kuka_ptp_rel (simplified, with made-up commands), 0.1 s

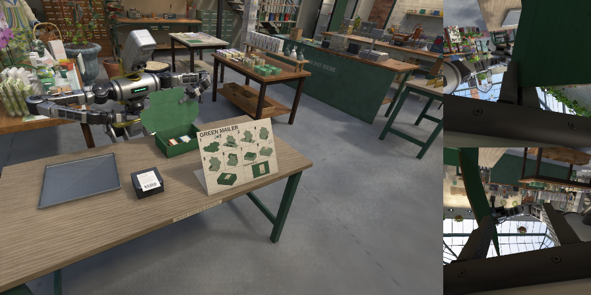R joints 55 94 -62 135 -19 49 75, 274 -145 168, -2 96 -28, -94 -11 -33, 66. L joints 83 78 -74 121 -29 55 96, 349 132 220, -1 -94 -35, 92 -14 35, 3. Torso joints 298. Base. Camera 1441 -653 806, -56 61 -56, 70 71 7

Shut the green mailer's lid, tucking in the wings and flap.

R: PTP_REL {A1 0.32, A2 -2.25, A3 0.57, A4 -0.52, A5 -1.79, A6 -0.94, A7 2.81}
L: PTP_REL {A1 0.92, A2 -0.15, A3 -1.05, A4 -0.16, A5 0.15, A6 -0.12, A7 -0.18}
L: GRIP(0.0)
